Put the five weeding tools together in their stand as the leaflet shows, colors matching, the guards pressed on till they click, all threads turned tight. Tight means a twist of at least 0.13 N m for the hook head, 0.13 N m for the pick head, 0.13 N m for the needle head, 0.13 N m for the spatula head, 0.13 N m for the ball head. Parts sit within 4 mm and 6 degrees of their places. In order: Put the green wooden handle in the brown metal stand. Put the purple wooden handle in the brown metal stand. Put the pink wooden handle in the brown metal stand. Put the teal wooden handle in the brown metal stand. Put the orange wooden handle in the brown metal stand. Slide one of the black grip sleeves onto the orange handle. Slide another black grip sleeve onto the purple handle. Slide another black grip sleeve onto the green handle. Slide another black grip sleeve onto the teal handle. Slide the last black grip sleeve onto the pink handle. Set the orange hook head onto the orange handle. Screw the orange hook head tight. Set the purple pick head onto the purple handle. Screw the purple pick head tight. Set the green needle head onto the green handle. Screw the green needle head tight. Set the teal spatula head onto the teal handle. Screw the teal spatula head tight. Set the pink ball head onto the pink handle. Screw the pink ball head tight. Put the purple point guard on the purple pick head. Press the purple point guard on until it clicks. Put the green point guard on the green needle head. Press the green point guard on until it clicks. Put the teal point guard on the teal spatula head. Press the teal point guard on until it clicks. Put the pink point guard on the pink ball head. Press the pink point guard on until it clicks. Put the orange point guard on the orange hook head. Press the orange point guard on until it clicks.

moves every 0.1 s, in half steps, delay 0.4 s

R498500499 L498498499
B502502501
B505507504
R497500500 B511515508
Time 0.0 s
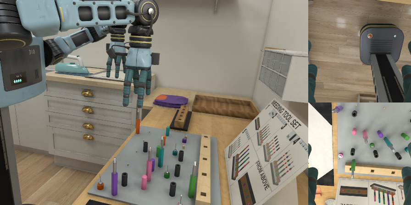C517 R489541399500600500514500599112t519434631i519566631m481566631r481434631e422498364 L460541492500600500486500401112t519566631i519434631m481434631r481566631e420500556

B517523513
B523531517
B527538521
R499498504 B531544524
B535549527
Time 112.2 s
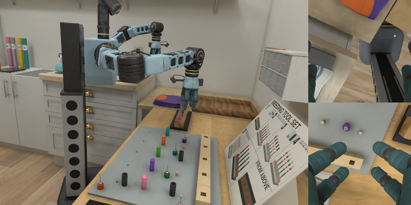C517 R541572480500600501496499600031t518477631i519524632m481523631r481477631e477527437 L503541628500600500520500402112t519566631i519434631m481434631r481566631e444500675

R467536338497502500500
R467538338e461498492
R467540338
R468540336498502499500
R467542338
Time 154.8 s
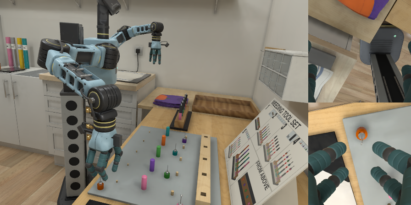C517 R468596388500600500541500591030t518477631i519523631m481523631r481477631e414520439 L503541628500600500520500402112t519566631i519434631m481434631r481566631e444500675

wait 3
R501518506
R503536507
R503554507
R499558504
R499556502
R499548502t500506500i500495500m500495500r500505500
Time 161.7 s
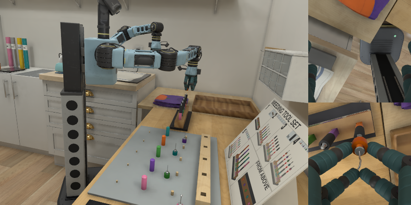C517 R558572573500600499547501588014t518485631i519515631m481507628r481493628e515526511 L503541628500600500520500402112t519566631i519434631m481434631r481566631e444500675

Rt500505498i500492497m500501500r500499500
R498500496m500501500r500499500
R497500493t500504499i500493498m500501501r500499501
Rt500505498i500491497m500499500r500501500
Rt500506498
hold
Rt500505499m500500499r500500499
hold
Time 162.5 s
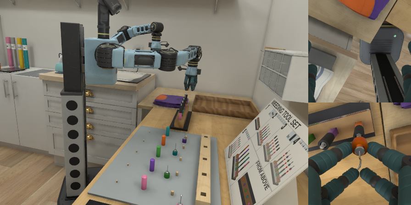C517 R558573573500600500547500588014t518485631i519516631m481508628r481491629e515526511 L503541628500600500520500402112t519566631i519434631m481434631r481566631e444500675

Ri500492497m500501500r500499500
R497504498
R498516499t500504498m500502501r500498501
R498524499i500493498
R498528499
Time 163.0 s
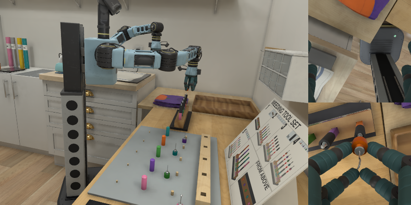C517 R558573573500600500547500588014t518485631i519516631m481508628r481492628e515526510 L503541628500600500520500402112t519566631i519434631m481434631r481566631e444500675

R497524498t500506499i500491497m500499500r500501500
R498520496t500507498i500488496m500496499r500504499
R498516496i500488495
Rt500506498i500490496m500498499r500502499
Rt500505498i500492497m500501500r500499500
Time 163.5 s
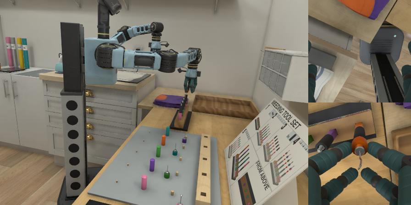C517 R558576573500600499547500588014t518485631i519516631m481509629r481490629e515527510 L503541628500600500520500402112t519566631i519434631m481434631r481566631e444500675

Rt500504499i500494498m500503501r500497501
Rt500503499i500494498m500504501r500497501
Rm500503501
hold
R495500496500522500500t500505499i500492498m500499500r500501500
R491500491500568500500t500505498i500491497m500498499
R485500487500614500500r500502499e501502478
